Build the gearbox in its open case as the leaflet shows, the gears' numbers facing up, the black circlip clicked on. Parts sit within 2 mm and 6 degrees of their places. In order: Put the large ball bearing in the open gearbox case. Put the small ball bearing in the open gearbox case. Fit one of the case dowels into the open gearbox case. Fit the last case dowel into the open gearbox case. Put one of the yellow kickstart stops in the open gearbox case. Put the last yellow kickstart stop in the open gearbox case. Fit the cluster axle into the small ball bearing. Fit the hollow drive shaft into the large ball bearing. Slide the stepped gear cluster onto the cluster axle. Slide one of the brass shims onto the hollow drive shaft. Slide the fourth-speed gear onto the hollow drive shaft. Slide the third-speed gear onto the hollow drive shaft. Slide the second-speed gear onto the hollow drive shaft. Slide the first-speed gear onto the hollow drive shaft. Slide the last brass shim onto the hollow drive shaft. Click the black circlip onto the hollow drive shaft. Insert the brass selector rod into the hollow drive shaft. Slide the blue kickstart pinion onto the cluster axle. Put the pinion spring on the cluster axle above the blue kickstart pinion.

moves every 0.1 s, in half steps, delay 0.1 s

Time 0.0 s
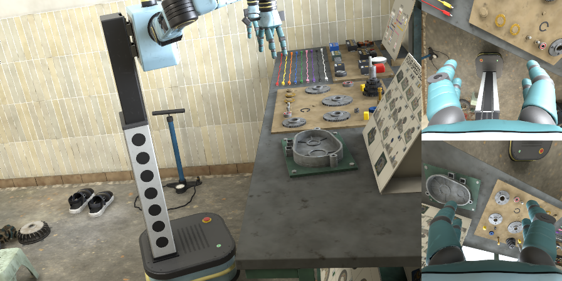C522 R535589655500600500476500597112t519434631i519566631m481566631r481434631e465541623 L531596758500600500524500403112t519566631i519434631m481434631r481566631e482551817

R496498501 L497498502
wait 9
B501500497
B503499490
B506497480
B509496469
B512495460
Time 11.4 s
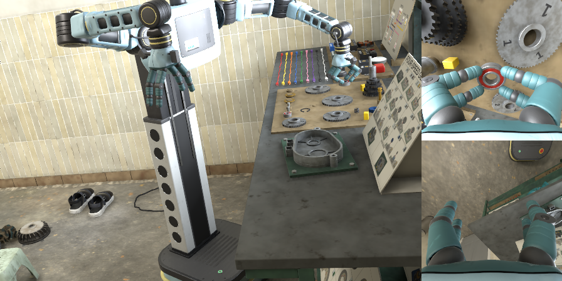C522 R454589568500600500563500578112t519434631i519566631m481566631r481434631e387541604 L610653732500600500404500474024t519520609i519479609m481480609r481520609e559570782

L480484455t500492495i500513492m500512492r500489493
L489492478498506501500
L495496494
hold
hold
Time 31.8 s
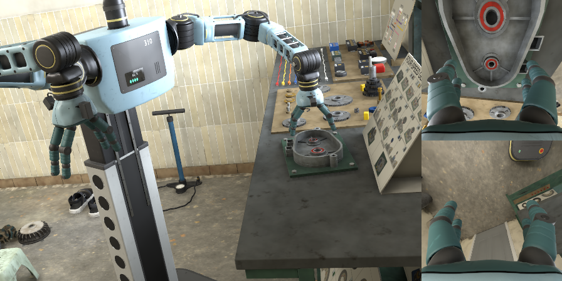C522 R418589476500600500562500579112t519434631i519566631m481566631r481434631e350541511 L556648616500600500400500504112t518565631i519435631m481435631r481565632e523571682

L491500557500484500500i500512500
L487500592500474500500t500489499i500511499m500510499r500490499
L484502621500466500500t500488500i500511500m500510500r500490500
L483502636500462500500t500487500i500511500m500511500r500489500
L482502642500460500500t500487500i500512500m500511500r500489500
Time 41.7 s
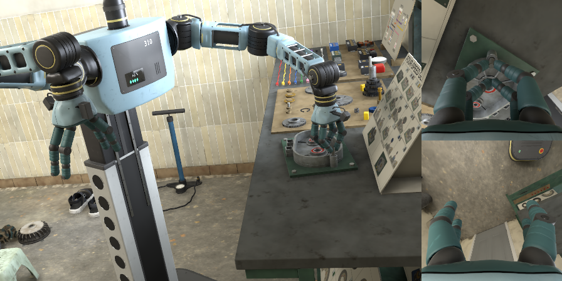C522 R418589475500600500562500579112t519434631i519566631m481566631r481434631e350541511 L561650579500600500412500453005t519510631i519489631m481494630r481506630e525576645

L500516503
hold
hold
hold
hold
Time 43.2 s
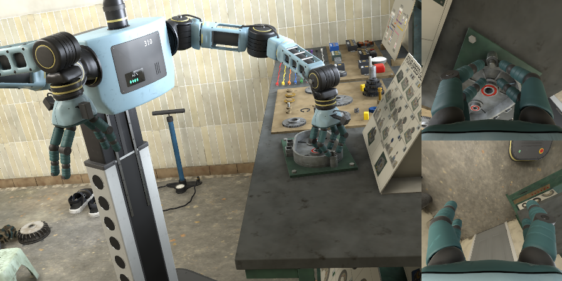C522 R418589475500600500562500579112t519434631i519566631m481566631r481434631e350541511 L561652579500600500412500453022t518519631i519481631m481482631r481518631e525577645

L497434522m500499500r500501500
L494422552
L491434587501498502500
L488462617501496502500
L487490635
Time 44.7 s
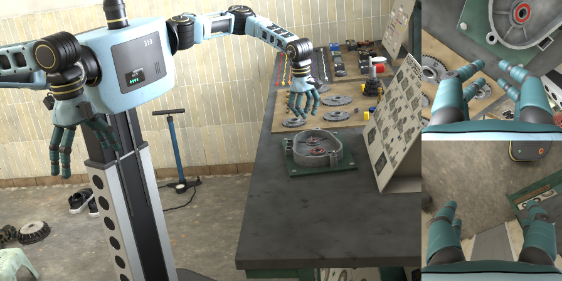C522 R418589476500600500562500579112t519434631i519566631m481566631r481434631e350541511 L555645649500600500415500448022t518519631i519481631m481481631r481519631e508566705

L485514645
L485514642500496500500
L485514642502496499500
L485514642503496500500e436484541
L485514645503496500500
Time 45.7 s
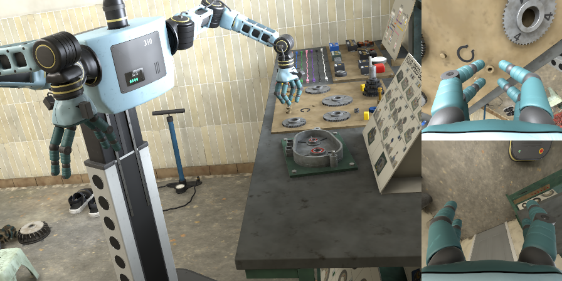C522 R418589476500600500562500579112t519434631i519566631m481566631r481434631e350541511 L549651707500600499418499443022t518519631i519481631m481481631r481519631e484559721

L487510605e479506509
L491506574
L494504542
hold
hold
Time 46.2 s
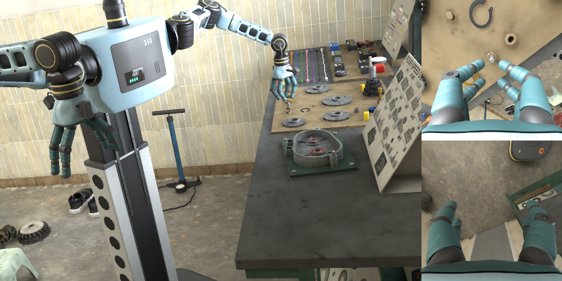C522 R418589476500600500562500579112t519434631i519566631m481566631r481434631e350541511 L548653722500600500418500442022t518519631i519481631m481481631r481519631e482560722

hold
hold
hold
L497498500
L498498497
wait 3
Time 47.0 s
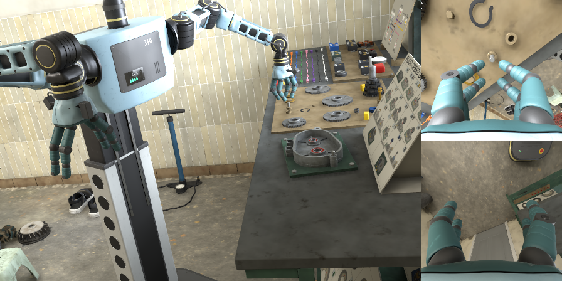C522 R418589476500600500562500579112t519434631i519566631m481566631r481434631e350541511 L548653722500600500418500442022t518519631i519481631m481481631r481519631e481559722

hold
L497510500
L497522500
L497528500
L498528501
L498522501500498500500
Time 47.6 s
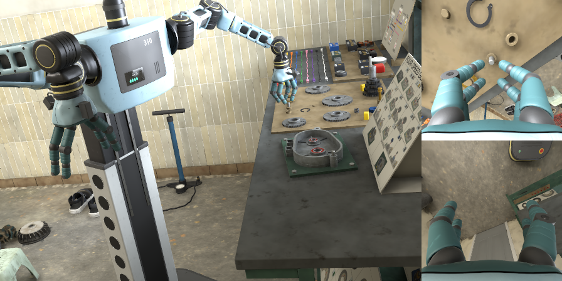C522 R418589476500600500562500579112t519434631i519566631m481566631r481434631e350541511 L548657721500600500418500442022t518519631i519481631m481481631r481519631e483560722

L498514501
hold
L497502500
hold
hold
hold
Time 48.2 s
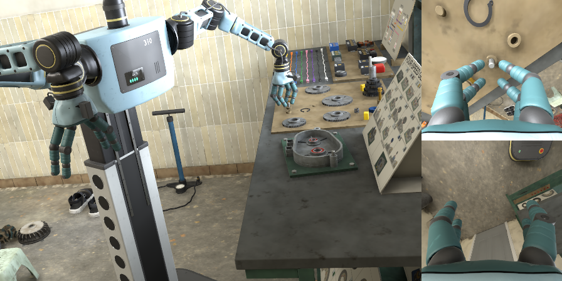C522 R418589476500600500562500579112t519434631i519566631m481566631r481434631e350541511 L548659721500600500419500442022t518519631i519481631m481481631r481519631e484561721

Lt500495500i500505500m500505500r500495500
hold
Lt500495500i500505500m500505500r500495500
Lt500495500i500505500m500505500r500495500
Lt500495500i500505500m500505500r500495500
Lt500495500i500505500m500505500r500495500
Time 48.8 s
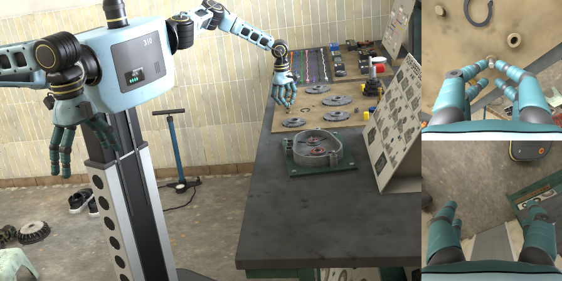C522 R418589476500600500562500579112t519434631i519566631m481566631r481434631e350541511 L548659721500600500419500442008t518511631i519487631m481488631r481512631e484561721

Lt501500500i500501500m500505500r500495500
Lt500501500m500505500r500495500
Li500500499m500505500r500495500
Lt500495498i500506497m500503498r500497498
Lt500491497i500511496m500508496r500492496
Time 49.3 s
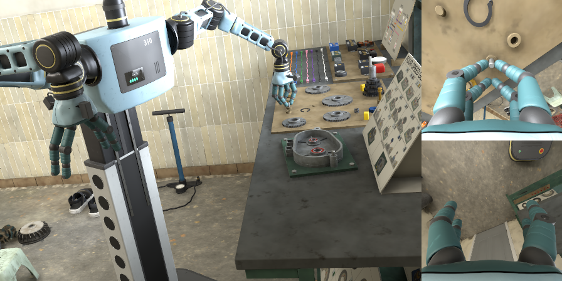C522 R418589476500600500562500579112t519434631i519566631m481566631r481434631e350541511 L548659721500600500419500442008t518511631i519488631m481493631r481507631e484561721

Lt500489496i500515494m500511493r500489493
L498486501t500491496m500511494r500489494
L500460500
L502436486500504500500
L504416462500510500500
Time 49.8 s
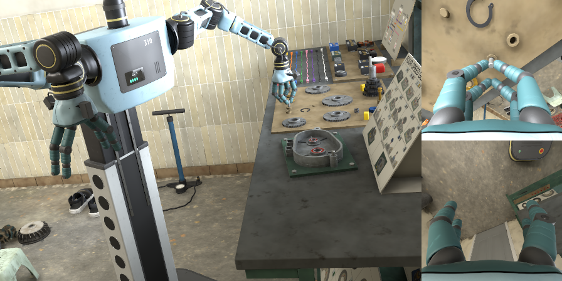C522 R418589476500600500562500579112t519434631i519566631m481566631r481434631e350541511 L548654721500600500418500442005t518509631i519488631m481494630r481506630e482559722

L510422430500516500500e485486504
L515444401500522500500e506500498
L520470381500526500500
L522486370498528501500
L522492367498530501500
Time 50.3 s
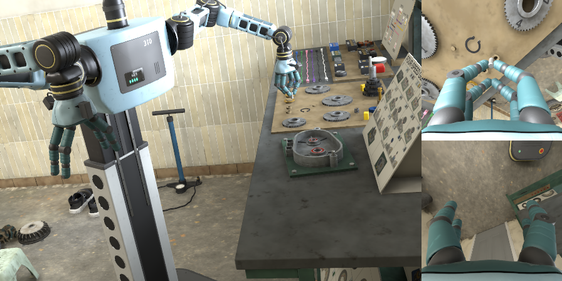C522 R418589476500600500562500579112t519434631i519566631m481566631r481434631e350541511 L551643702500600500411500455005t518509631i519488631m481494630r481506630e484558722

L521494366498530501500
L521496366500530500500
L520496367500528500500
L520494367500528500500
L520494367499530498500
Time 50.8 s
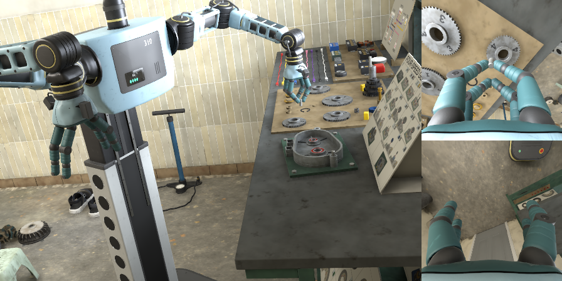C522 R418589476500600500562500579112t519434631i519566631m481566631r481434631e350541511 L556643674500600501403500475005t518509631i519488631m481494630r481506630e497562715

L521494366497530500500
L521496366497530500500
L521500369497528500500
L520506371499528498500
L516516389499524498500
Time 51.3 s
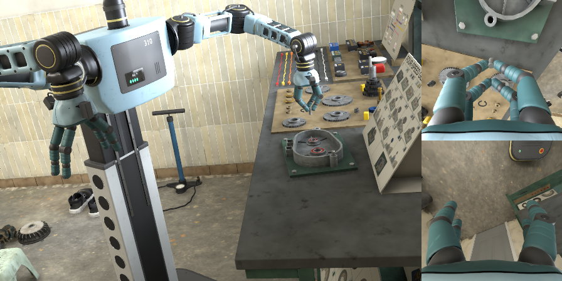C522 R418589476500600500562500579112t519434631i519566631m481566631r481434631e350541511 L561643647500600500400500495005t518509631i519488631m481494630r481506630e512567702

L512530420500518500500
L505532454e525510461
L500522480499506498500
hold
hold
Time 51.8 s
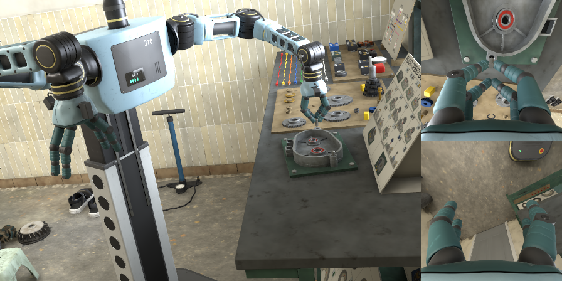C522 R418589476500600500562500579112t519434631i519566631m481566631r481434631e350541511 L563647636500600500400500504005t518509631i519488631m481494630r481506630e517570693

hold
hold
L498504501
L498508501
L497510502
L497512502
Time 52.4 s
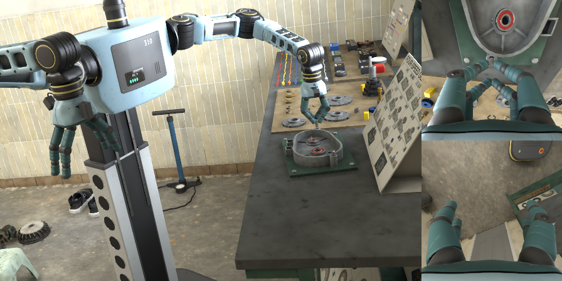C522 R418589476500600500562500579112t519434631i519566631m481566631r481434631e350541511 L562648636500600500400500504005t518509631i519488631m481494630r481506630e517570693

L497514502
L498516501
L498514501
L498514501
hold
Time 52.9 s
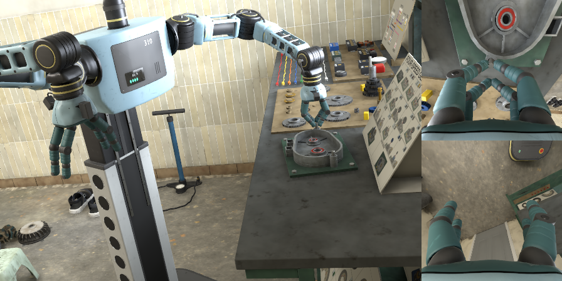C522 R418589476500600500562500579112t519434631i519566631m481566631r481434631e350541511 L562651636500600500400500504005t518509630i519488631m481494630r481506630e518571693

hold
hold
hold
Lt500496499i500507498m500505498r500495498
Lt500501500i500501500m500499500r500499500
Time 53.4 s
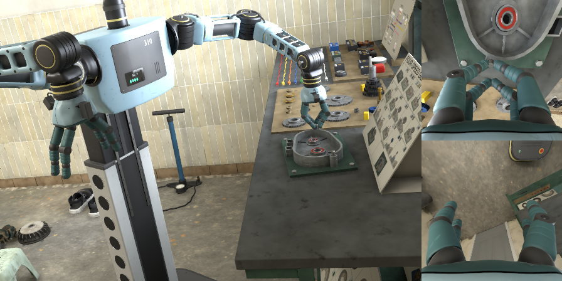C522 R418589476500600500562500579112t519434631i519566631m481566631r481434631e350541511 L562652636500600500400500504005t518509631i519488631m481494630r481506630e518571693

Lt500502500i500498500m500498500r500502500
Lt500504500i500496500m500496500r500504500
Lt500509500i500491499m500490500r500511500
Lt500510500m500490500r500511500
Lt500510500i500496500m500492501r500509501
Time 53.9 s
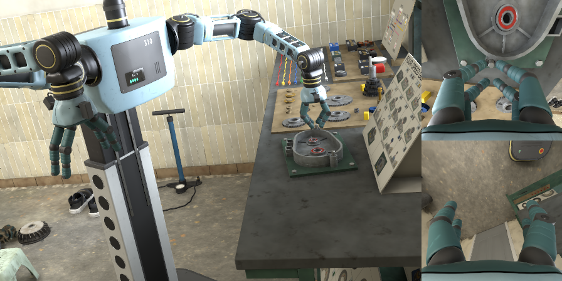C522 R418589476500600500562500579112t519434631i519566631m481566631r481434631e350541511 L562652636500600500400500504021t518518631i519481631m481485630r481514630e518571693

hold
L498484501500498500500t500505500i500501500
L498456501m500498500
L501434517500484500500t500499501m500499500
L501426542500460500500t500496501
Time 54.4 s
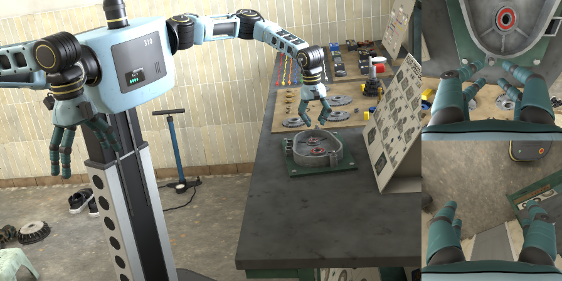C522 R418589476500600500562500579112t519434631i519566631m481566631r481434631e350541511 L562647636500600500400500502028t518524631i519480631m481481631r481519631e517570694

L501440564500436500500t500495500
L504466578500422500500
L503492583501414502500
L503508586501412502500
L504512588500410500500
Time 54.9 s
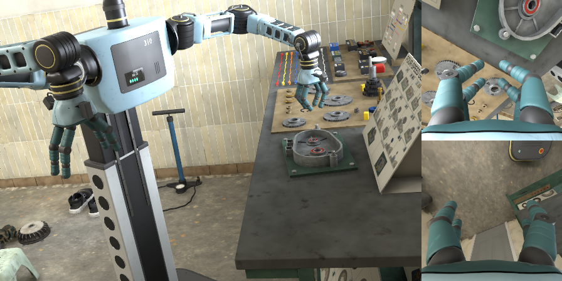C522 R418589476500600500562500579112t519434631i519566631m481566631r481434631e350541511 L563641651500600500413500451023t518520631i519480631m481481631r481519631e510566703

L504514588500410500500
L504516588500412500500
L504516588500412500500
L501516587500412500500
L502514589500410500500
